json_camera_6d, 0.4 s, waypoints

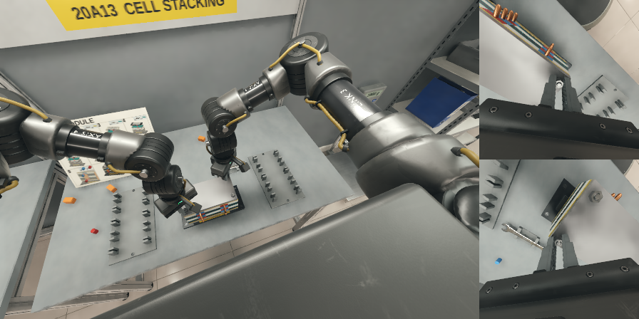R -53 63 675, 0 58 81, -38 75 -54, 12. L -188 171 597, 0 59 81, -71 57 -41, 12. Base. Camera 1603, 0 -59 -81
{"right": {"position": [-0.053, 0.063, 0.675], "rotation": [0.926, 0.308, -0.216, -0.376, 0.752, -0.541], "gripper": 0.012}, "left": {"position": [-0.188, 0.171, 0.597], "rotation": [0.702, 0.576, -0.419, -0.713, 0.567, -0.413], "gripper": 0.012}, "base": [0.000, 0.000, 0.000]}

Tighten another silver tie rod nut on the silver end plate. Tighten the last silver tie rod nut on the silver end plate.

{"right": {"position": [-0.053, 0.064, 0.674], "rotation": [0.266, 0.782, -0.564, -0.964, 0.212, -0.161], "gripper": 0.000}, "left": {"position": [-0.188, 0.172, 0.596], "rotation": [-0.145, 0.800, -0.582, -0.989, -0.118, 0.083], "gripper": 0.000}, "base": [0.000, 0.000, 0.001]}
